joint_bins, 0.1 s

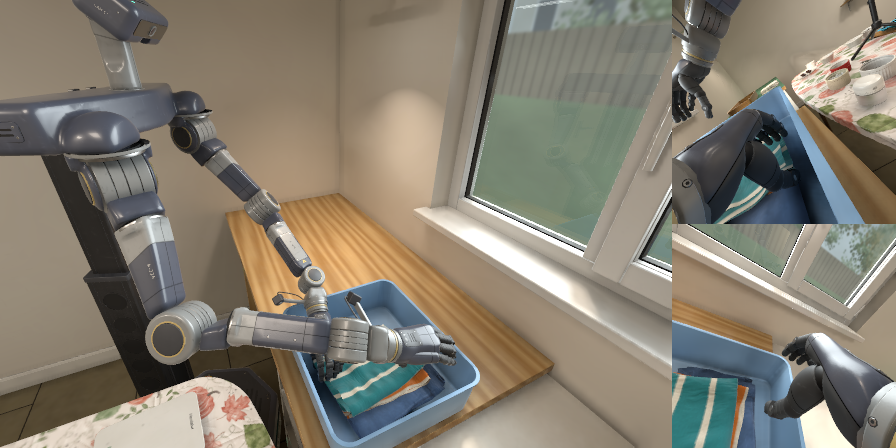R joints 48 40 -44 57 68 -40 -36, 664 -339 978, 35 24 -91, 92 8 37, 77, tips 15 1 124, 21 92 125, 4 93 125, -13 92 121, -28 94 107. L joints -21 42 -65 29 -43 25 82, 438 -259 848, 0 -45 -89, -26 86 -44, 56, tips 15 -12 124, 21 -82 125, 4 -82 125, -13 -83 122, -27 -85 109. Torso joints 728. Base. Camera 439 -789 1542, 7 88 -46, 100 -8 0

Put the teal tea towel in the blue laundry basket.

128 128 128 128 128 128 128 202 128 128 128 128 128 128 128 128 128 128 128 128 128 128 128 127 128 128 127 128 128 128 147 128 128 128 128 128 128 128 128 128 128 128 128 128 128 128 128 128 128 128
